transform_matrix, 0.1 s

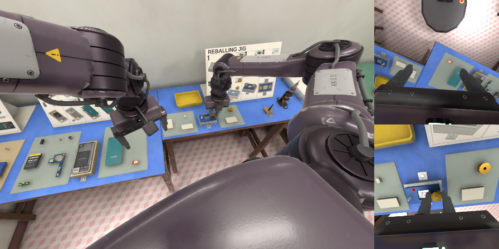R 458 -413 51, 0 0 -100, -39 -92 0, 23. L 372 -53 278, 0 0 -100, 0 100 0, 110. Camera 117 -41 662, 48 -29 -82, -52 -85 0
right matrix: 0.921 -0.390 -0.002 0.458 -0.390 -0.921 0.001 -0.413 -0.002 -0.001 -1.000 0.051; gripper: 0.023
left matrix: -1.000 0.000 -0.003 0.372 0.000 1.000 0.002 -0.053 0.003 0.002 -1.000 0.278; gripper: 0.110

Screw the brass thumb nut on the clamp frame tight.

right matrix: 0.616 -0.788 -0.005 0.457 -0.788 -0.616 0.000 -0.413 -0.003 0.004 -1.000 0.051; gripper: 0.014
left matrix: -1.000 0.000 -0.002 0.372 0.000 1.000 0.001 -0.053 0.002 0.001 -1.000 0.278
